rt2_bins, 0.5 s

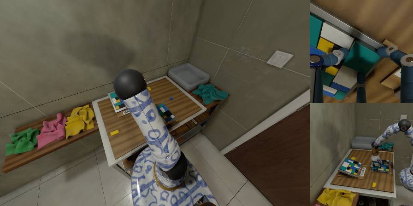R 469 -61 48, -4 -8 -100, 100 2 -4, 58, tips 0 -34 147, 34 21 147, -31 18 146. Base. Head -30 48. Camera 9 111 710, 58 -34 -74, -50 -87 0

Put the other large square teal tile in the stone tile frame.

0 128 128 128 128 128 128 145 128 124 129 137 131 130 120 131 130 128 128 128 128 128
